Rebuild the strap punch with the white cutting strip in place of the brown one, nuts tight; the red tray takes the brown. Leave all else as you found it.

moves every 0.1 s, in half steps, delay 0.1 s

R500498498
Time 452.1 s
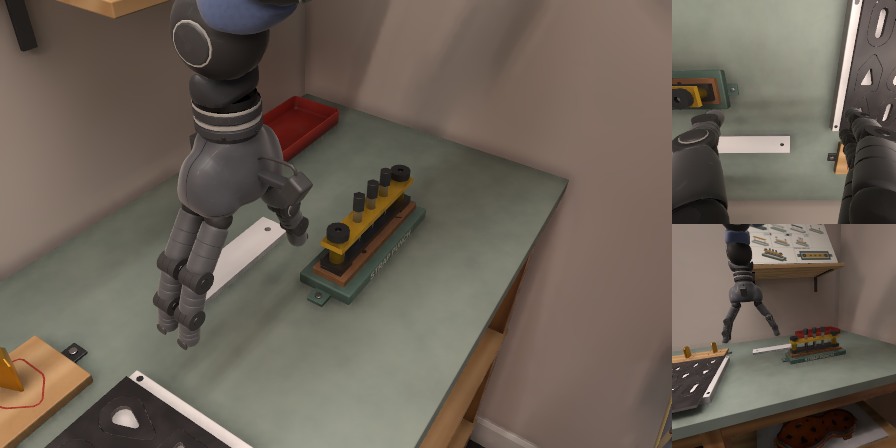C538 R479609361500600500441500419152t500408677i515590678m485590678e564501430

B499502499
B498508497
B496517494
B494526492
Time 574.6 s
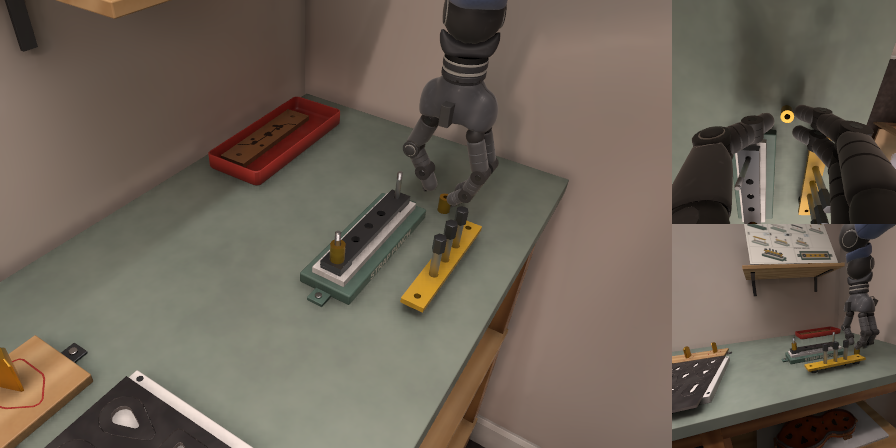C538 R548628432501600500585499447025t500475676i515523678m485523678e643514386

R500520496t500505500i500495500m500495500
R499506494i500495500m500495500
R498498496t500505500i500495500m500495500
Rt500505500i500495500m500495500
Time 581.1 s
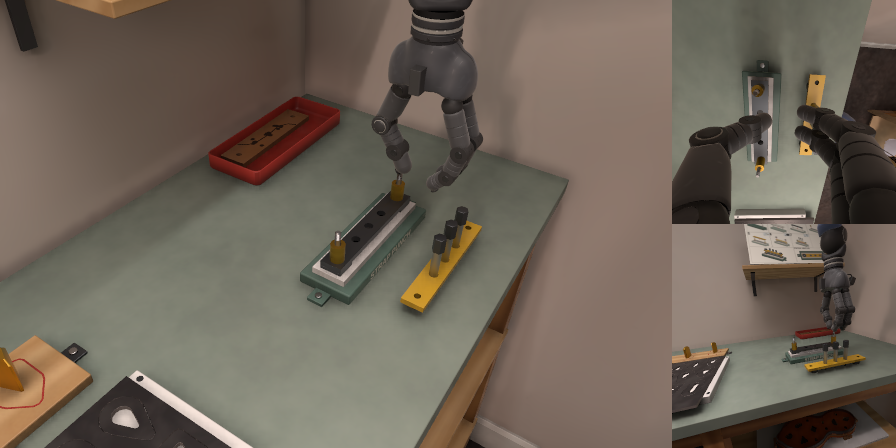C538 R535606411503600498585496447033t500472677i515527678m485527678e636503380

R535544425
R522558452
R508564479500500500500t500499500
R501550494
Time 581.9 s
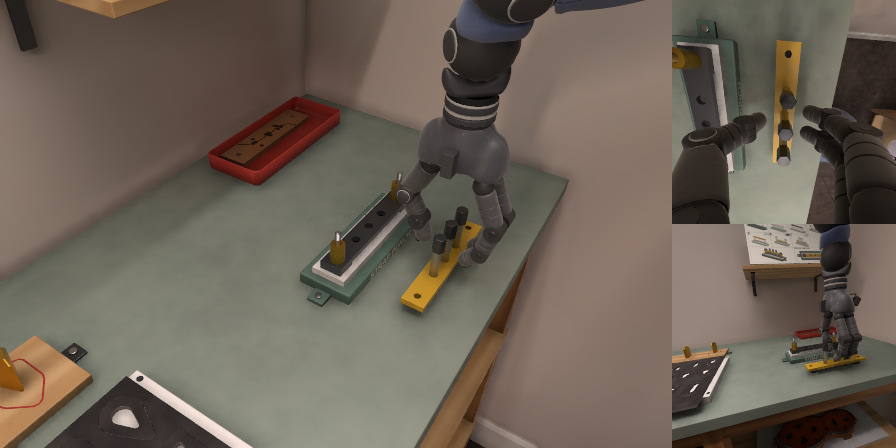C538 R543623396502600499585498447046t500465677i515534678m485534678e646512384

hold
R500516496e499508506
R500534496e499516510
R500540496e498522514
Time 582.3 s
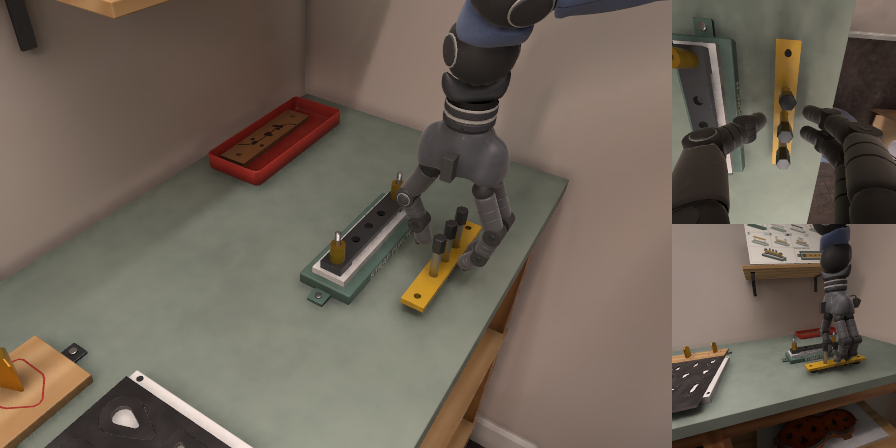C538 R543625395502600499585498447046t500465677i515534678m485534678e646512384

R500532498t500505500i500495500m500495500e498522514
R500518498t500512500i500487500m500487500e501512508
Rt500512500
R500500496m500492500
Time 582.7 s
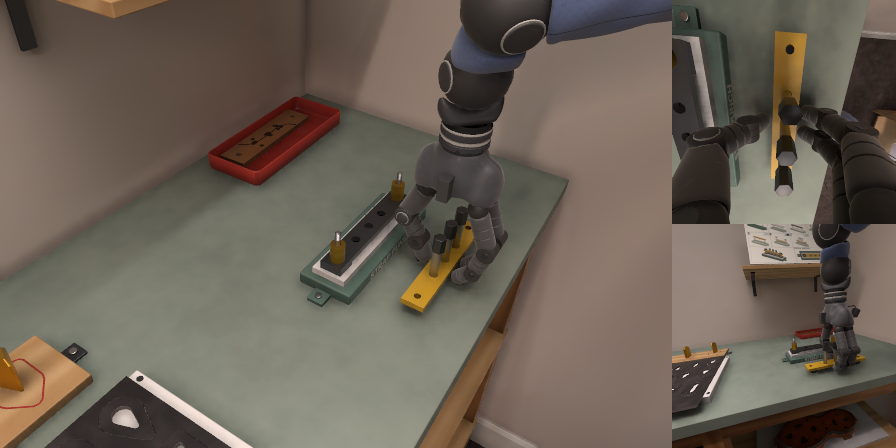C538 R543632396502600499585498447032t500472677i515527679m485527679e645515386

Rt500507497i500494497m500494497
Rt500519492i500486494m500486494
Rt500529485i500478490m500478490
Rt500529486
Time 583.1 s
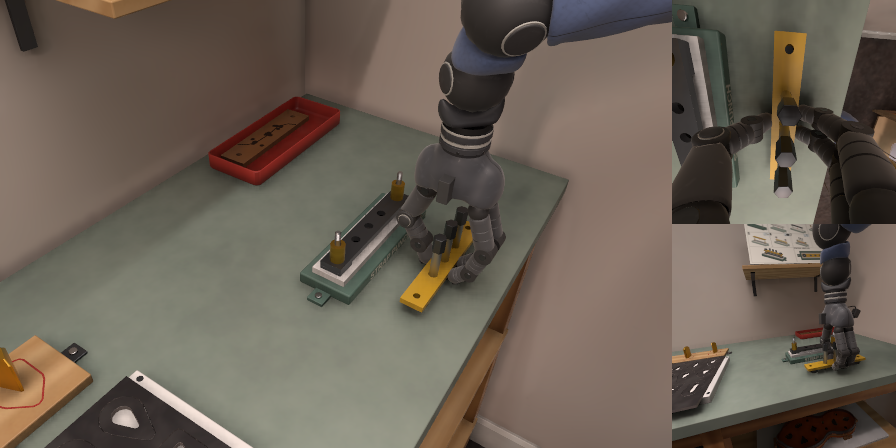C538 R543632396502600499585498447027t500475676i515524678m485524678e645515386

Rt500530486i500476491m500477491
Rt500529487m500476491
hold
R498492498
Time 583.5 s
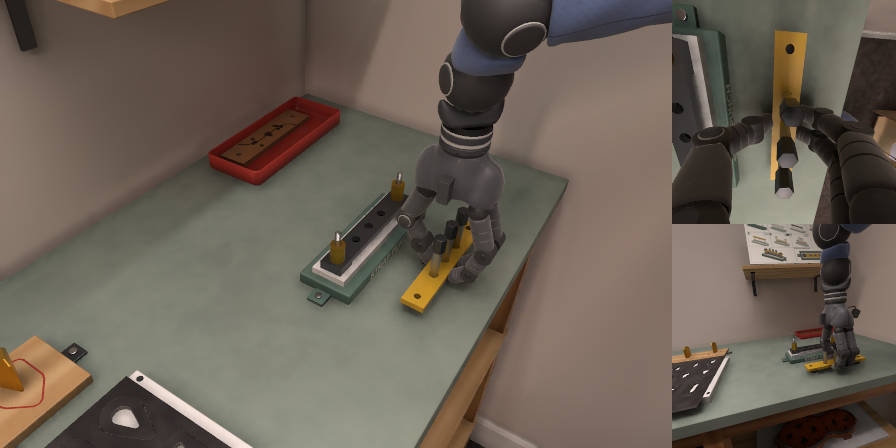C538 R543632396502600499585498447026t500476676i515524678m485524678e645515386

R498478498
R500462496
R500448496
R498438498
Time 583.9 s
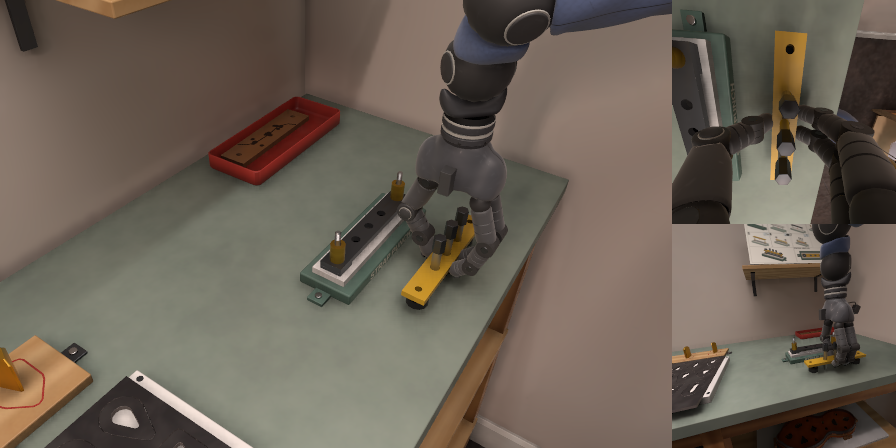C538 R543627395502600499585498447026t500476676i515524678m485524678e646514385

R492434501e500476484
R481436506e488472485
R456444517e459472491
R430450528e430474498
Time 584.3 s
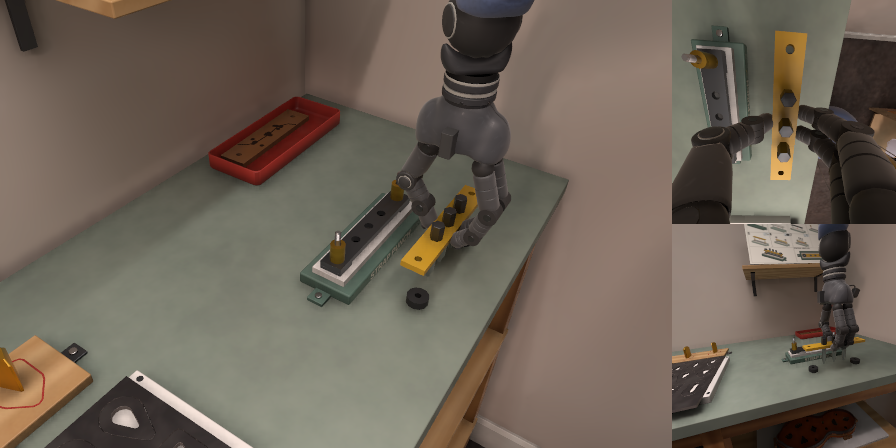C538 R540615397502600499585498447026t500476676i515524678m485524678e646509382

R418460535e415478501
R420466535500500500500e417482501
R430474530e428490500
R445482522e443496502
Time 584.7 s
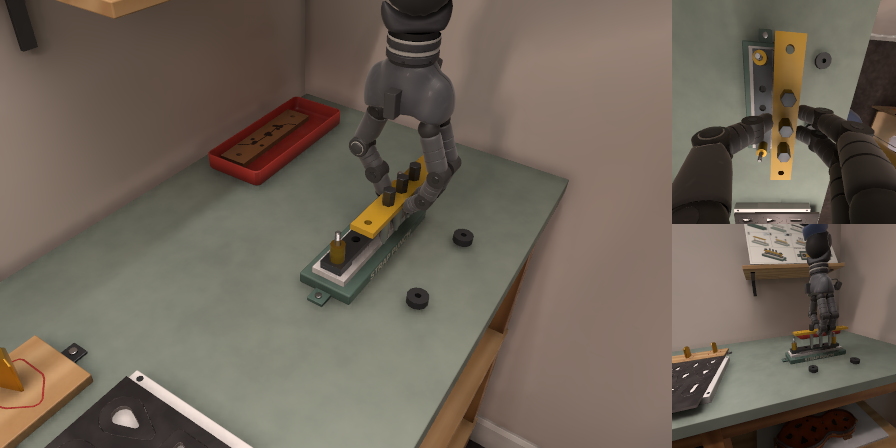C538 R524608404502600498585497447026t500476676i515524678m485524678e629503381

R464496512e463504504
R481502506e481506506
R494502501e493508507
R498496498e498506504
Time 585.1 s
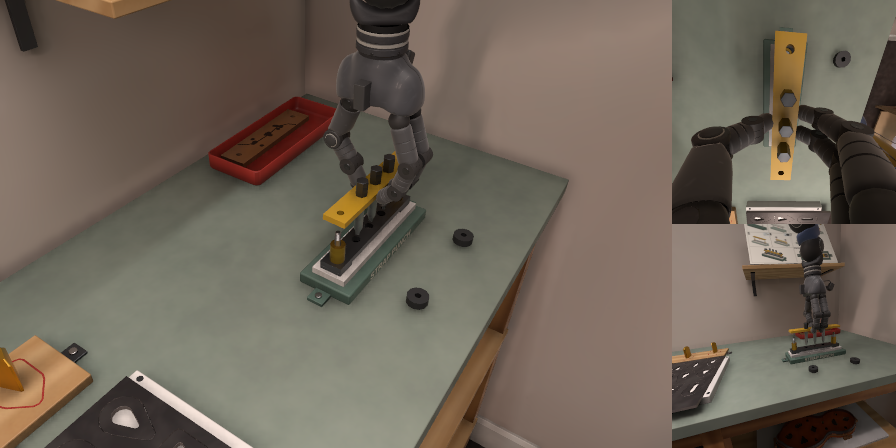C538 R517609408502600499585497447026t500476676i515524678m485524678e621503381

Re500504502
hold
hold
hold
R498500498500500498500
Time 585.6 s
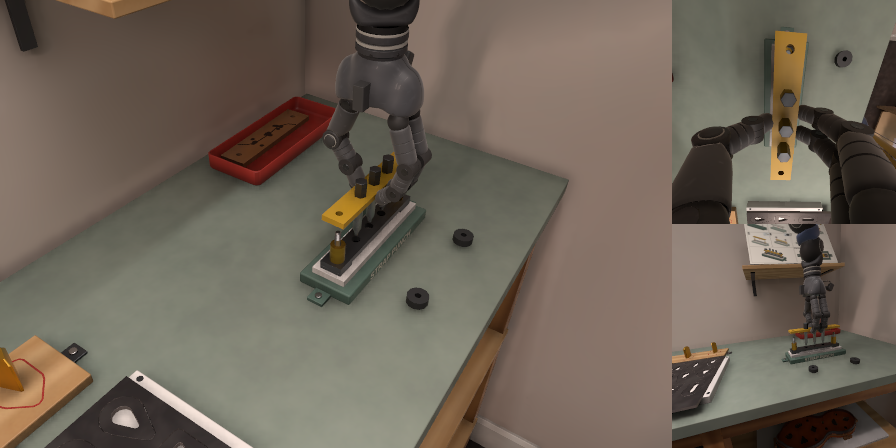C538 R517609407502600499585498447026t500476676i515524678m485524678e620503381

R498506498
R498512498498500498500
R500514498
R500516498
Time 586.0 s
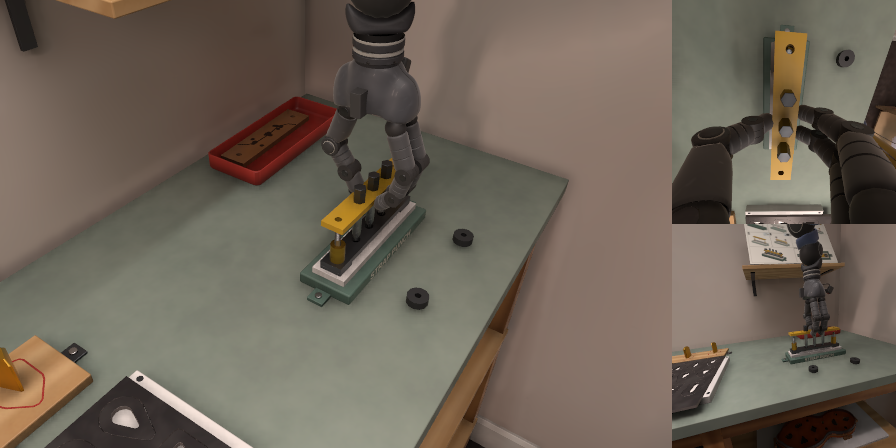C538 R517612408503600498585496447026t500476676i515524678m485524678e619504382

R500518496
R500518496
R500516496
R498508496
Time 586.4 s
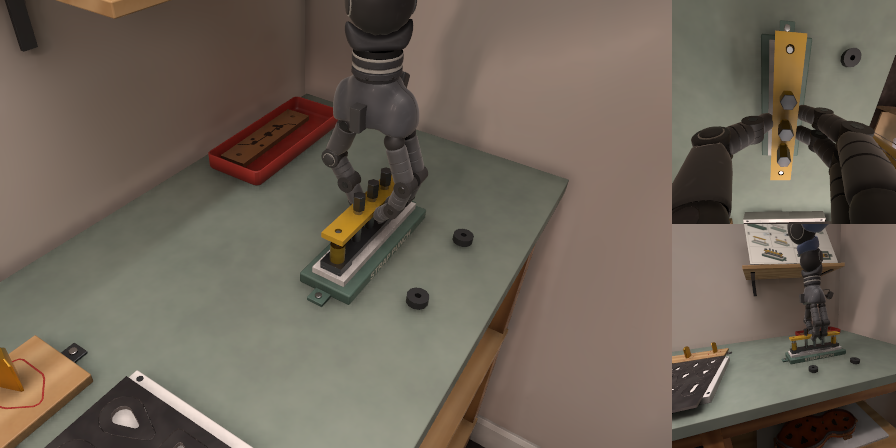C538 R517617408503600498585496447026t500476676i515524678m485524678e619506384

R498502498
hold
hold
R500498496e496498500
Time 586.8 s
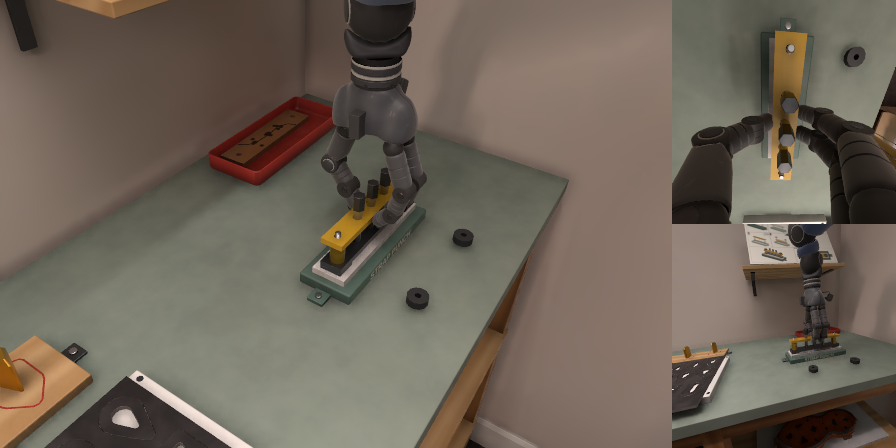C538 R517618408503600498585496447026t500476676i515524678m485524678e619508385

R500504496t500522492i500481494m500482494
Rt500508497i500493498m500494498
Rt500499500i500501500m500501500
Rt500498500i500502500m500502500
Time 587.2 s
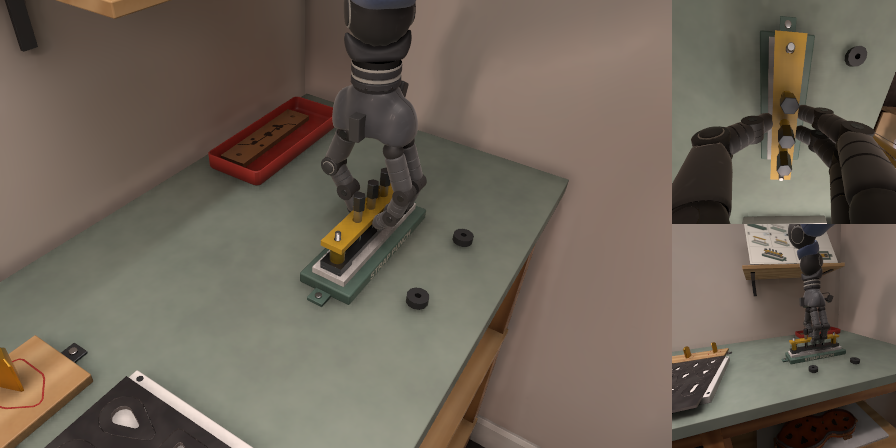C538 R517619407503600498585496447028t500475676i515525678m485525678e618507384

Rt500497500i500503500m500503500
Rt500497500i500504500m500504500
Rt500494500i500506500m500506500
Ri500504500m500504500
hold
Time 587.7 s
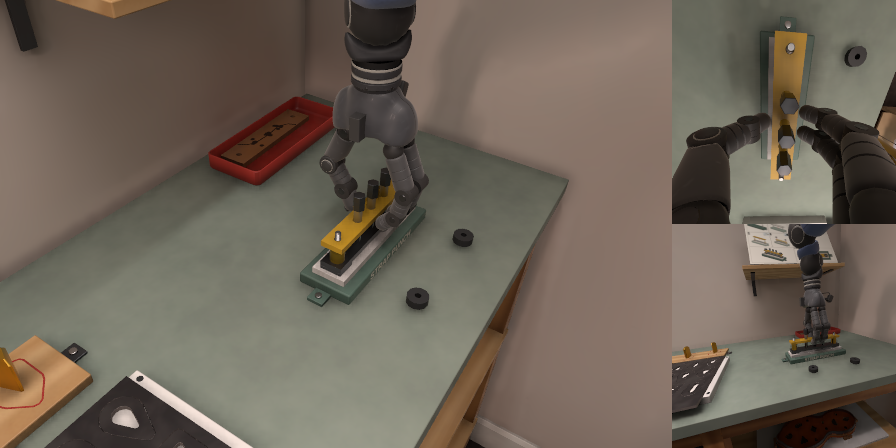C538 R517619408503600498585496447038t500470676i515530678m485530678e618507384

Ri500501500m500501500
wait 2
R500478498
R500454498
R500424496
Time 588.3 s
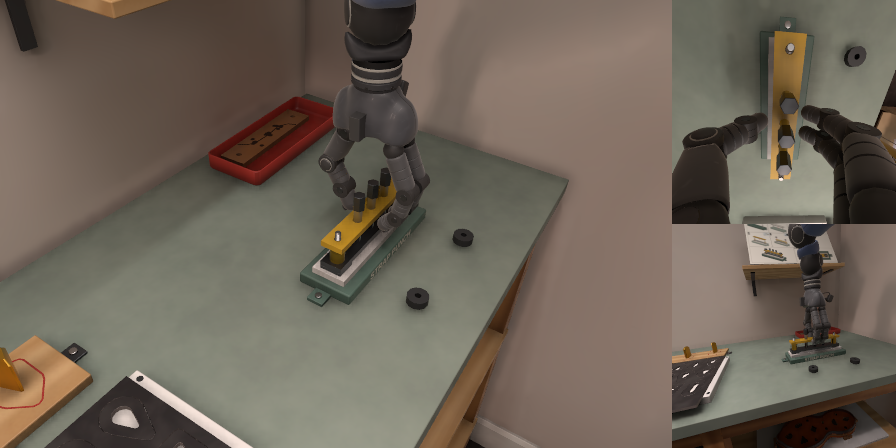C538 R517618408503600498585496447042t500467676i515532678m485532678e619507384

R508414497i500499500m500499500
R538428502502504500500t500503499i500497499m500497499e537472478
R570460508502506502500t500502501i500497500m500497500e570490488
R591492510502508502500t500506499i500494499m500495499
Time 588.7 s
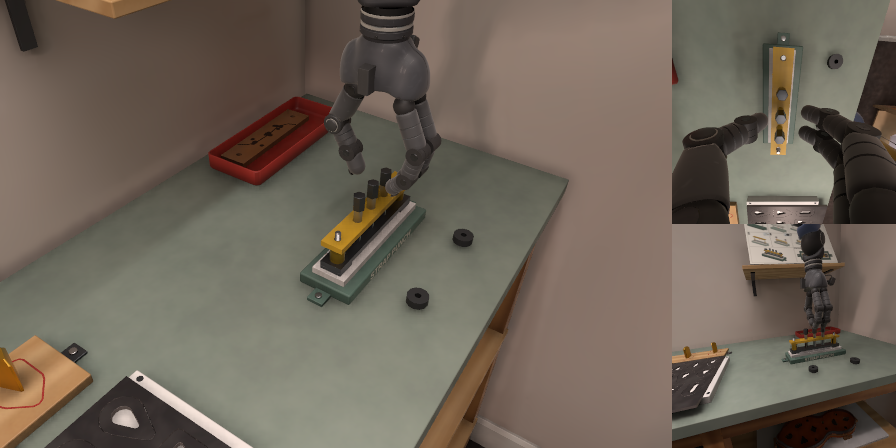C538 R520603408503600499584497446041t500468676i515531678m485531678e623500379

R599512511502510502500t500501501i500498500m500498500
R598522509502508502500t500505499i500496499m500496499
R594528509502508502500t500509498i500493499m500493499e594538503
R574548504502506500500t500502500i500499500m500499500e572540508
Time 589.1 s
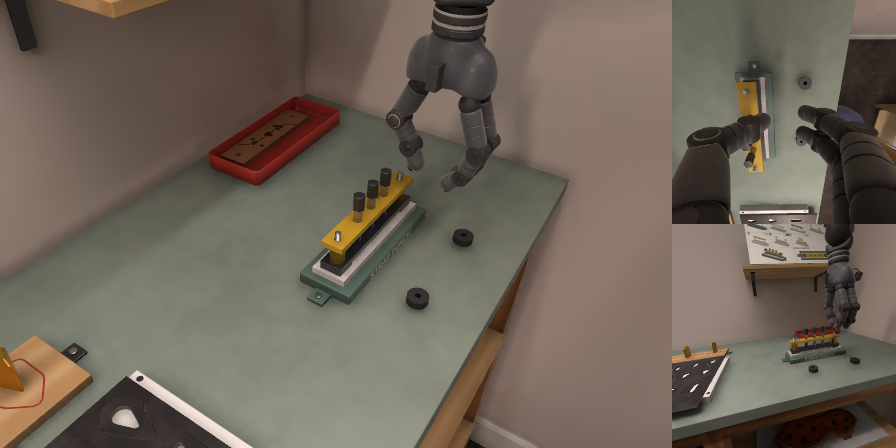C538 R540604411500600500581500441034t500471676i515527678m485527678e644505379

R550568502502504500500t500498501i500502501m500501501e549546516
R524576501e522544523
R508564499500502500500e506536521
R500544496
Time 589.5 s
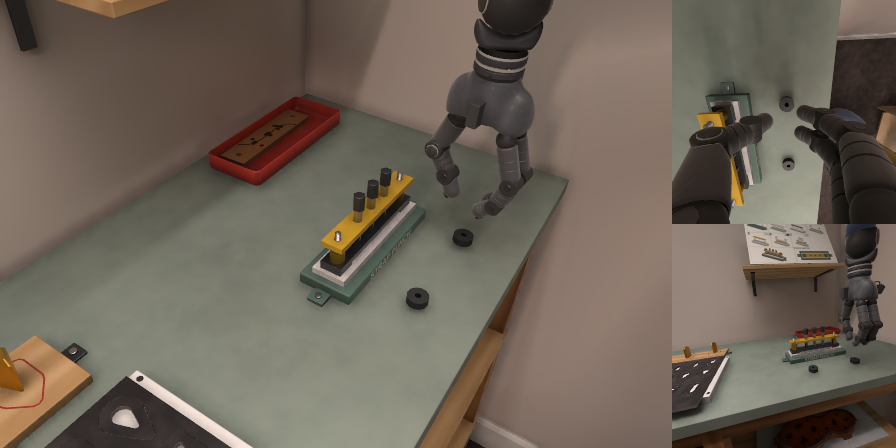C538 R552617412499600501579501438031t500473676i515526678m485526678e656513382

R498526496500500500500t500499500m500501500
R500510496
R500502498
R500498498
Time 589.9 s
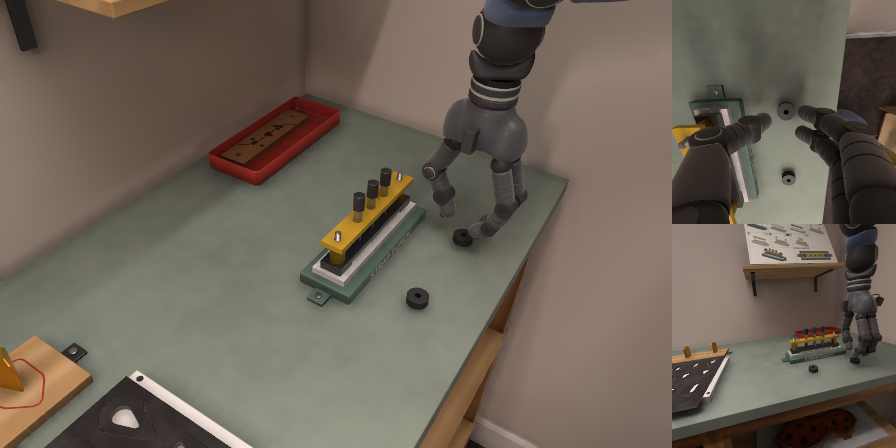C538 R552625412499600500579501438033t500472676i515527678m485527678e656516384

hold
R500500498
R500514498
R502528498
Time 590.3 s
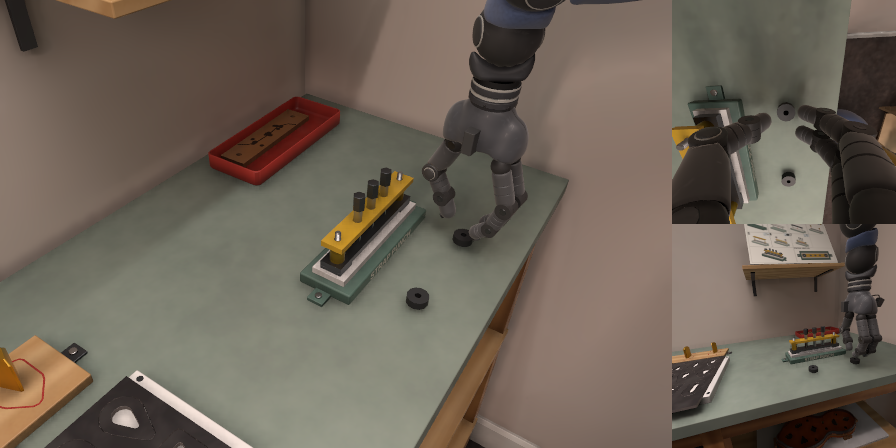C538 R552625412499600500579501438033t500472676i515527678m485527678e656516384

R502534500
R502530498t500504500i500496500m500496500
R500520496t500505500i500495500m500495500
Ri500495500
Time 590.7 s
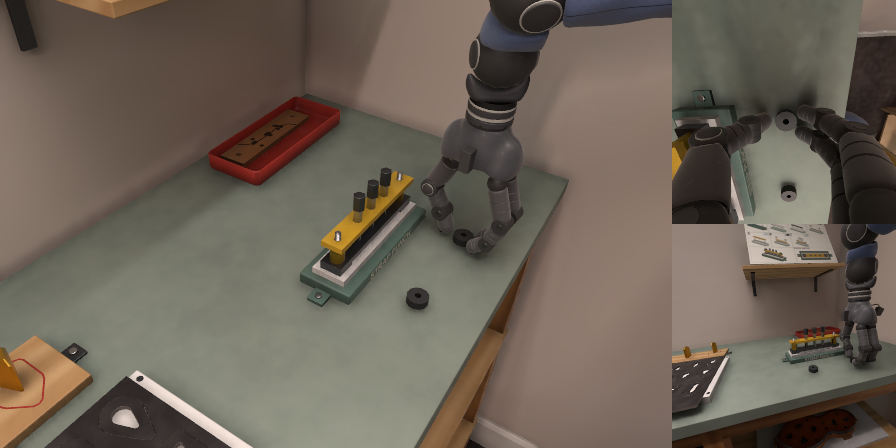C538 R552633412499600500579500438030t500473676i515526678m485526678e655520386

Rt500505500i500495500m500495500
Rt500503499i500497499m500498499
R500498498t500513496i500490497m500490497
Rt500520492i500484494m500485494
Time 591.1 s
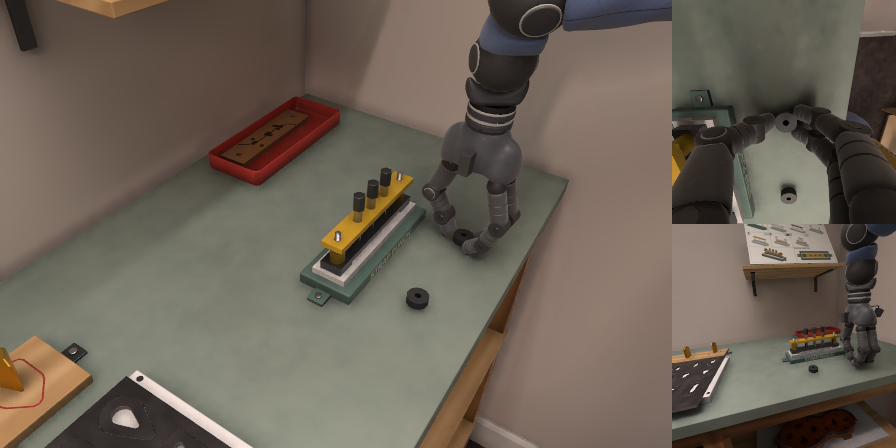C538 R552633412499600500579501438021t500478676i515521678m485521678e655521386

Rt500514494i500488496m500489496
Rt500514494i500488496m500488496
Rt500512495i500489496m500489496
hold
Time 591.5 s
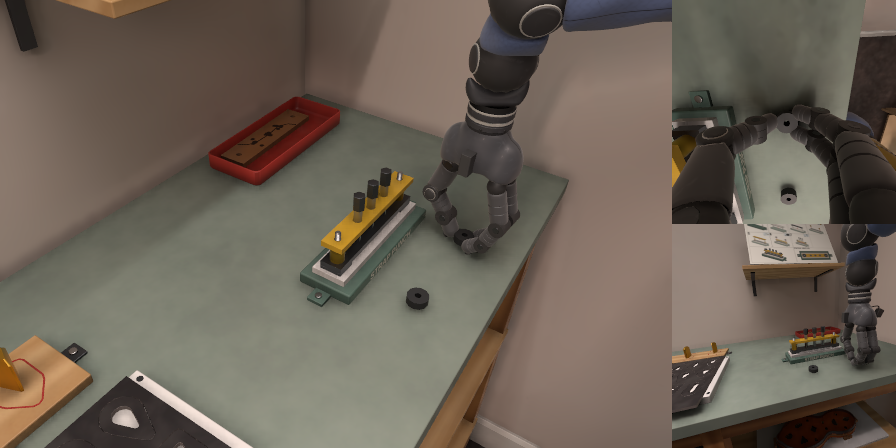C538 R552633412499600500579501438017t500481675i515520677m485519677e656521386

R498494498
R498478498e499490494
R496458498e499480488
R485434504500502500500e489472487
R470420513500504500500e471466489
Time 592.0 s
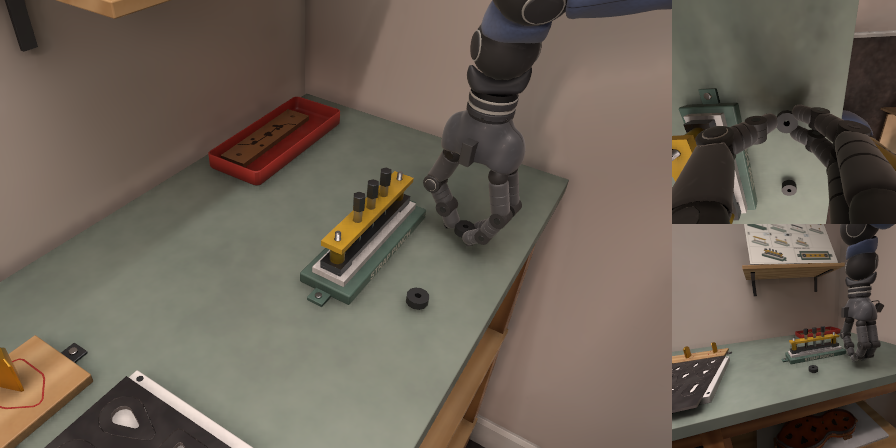C538 R552628412499600500578501438017t500481675i515520677m485519677e655518385

R449424526500506500500e446464494
R434436535500508498500e428468500
R425442538500508498500t500513495i500488496m500488496e417470501
R427448536502508500500t500514494i500487495e422474499
